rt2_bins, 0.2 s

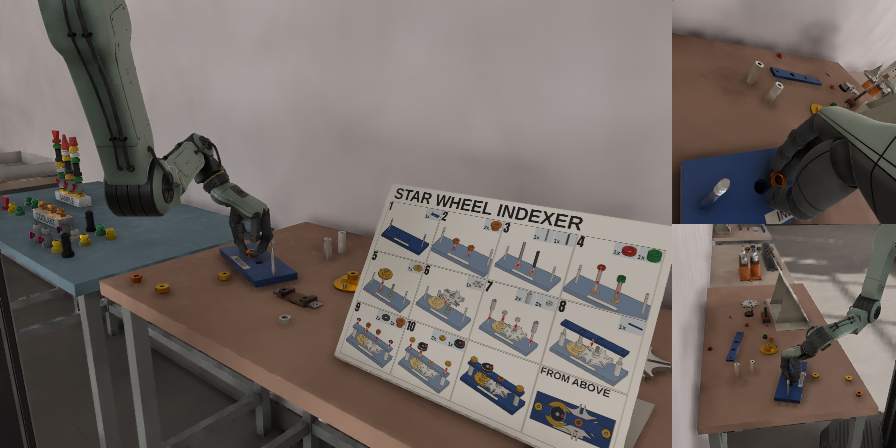R 429 345 42, 0 0 -100, 70 -71 0, 19, tips 19 36 149, 31 73 151, 8 73 150, -13 49 79. Base. Camera 7 -821 442, 47 84 -27, 87 -49 -1

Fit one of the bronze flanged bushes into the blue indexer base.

0 128 128 128 128 128 128 251 129 139 124 127 124 126 128 125 126 128 128 126 128 128 128
